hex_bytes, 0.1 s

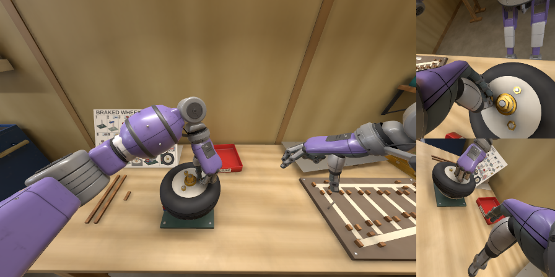R 266 289 252, 0 100 0, -71 0 71, 96, tips 15 -12 123, 23 106 124, 6 106 125, -10 40 66. L -21 363 303, -18 97 19, -68 -26 69, 3, tips 15 -38 124, 24 -57 126, 6 -55 125, -10 -43 56. Base. Head 0 34. Camera 1359, 0 57 83, 100 0 0

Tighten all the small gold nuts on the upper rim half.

800800800800800800000800800800800800800800800800800800800800800800800800800FFF800800800800800800800800800800800800800800800800800
